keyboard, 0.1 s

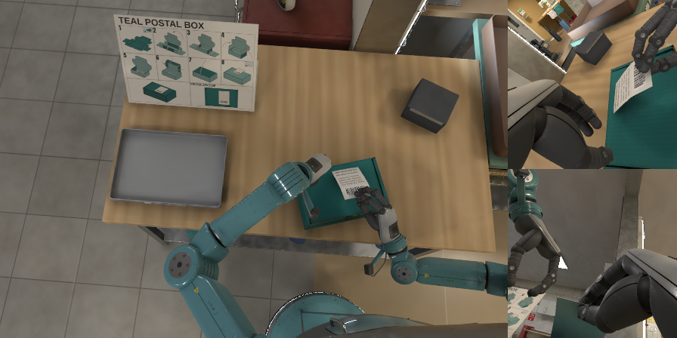R 279 1115 287, -61 22 76, 13 -92 37, 0, tips 15 40 123, 20 50 125, 4 54 125. L 158 1092 328, 0 100 1, -69 1 -73, 27, tips 15 -26 125, 21 -68 125, 4 -68 125. Base. Camera 1249, 0 95 31, 100 0 0

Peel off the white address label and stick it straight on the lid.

R> d1 f4 s1 k1 L> d6 f3 w1 x1
